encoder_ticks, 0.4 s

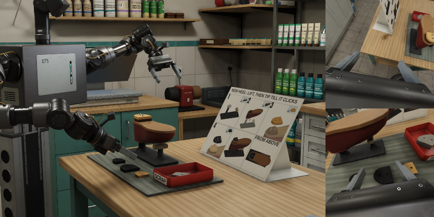R joints 61 42 -67 95 -42 1 -115, 620 -129 69, 36 75 -56, 90 -43 0, 86. L joints 23 102 5 141 -64 2 -57, 420 422 279, 66 -17 -73, -36 -93 -10, 110. Torso joints 728. Camera 1592 -1290 466, -57 81 -16, 82 58 0
2747,2528,1288,3126,1572,2056,737,86,2312,3204,2103,3654,1314,2071,1402,110,728

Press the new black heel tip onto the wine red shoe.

2715,2518,1276,3094,1604,2062,695,86,2314,3203,2102,3654,1314,2071,1402,110,728
